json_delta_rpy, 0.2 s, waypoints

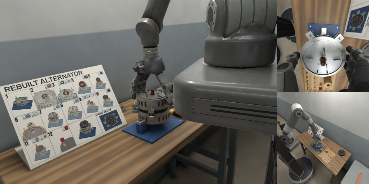R 384 -219 135, 0 0 -100, 97 -26 0, 147, tips 0 -86 176, 30 83 178, 0 84 178, -30 83 178. Base. Camera 21 530 433, 47 -82 -31, -88 -48 -7

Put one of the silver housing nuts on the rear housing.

{"arm": {"position": {"x": 0.1, "y": -0.1, "z": 1.9}, "grip": 0.96, "thumb": {"thumb_x": 0.0, "thumb_y": 0.6, "thumb_z": 0.0}, "index": {"index_x": 0.0, "index_y": 0.4, "index_z": -0.3}, "middle": {"middle_x": 0.0, "middle_y": -0.3, "middle_z": 0.2}, "ring": {"ring_x": 0.0, "ring_y": 0.4, "ring_z": -0.3}}}
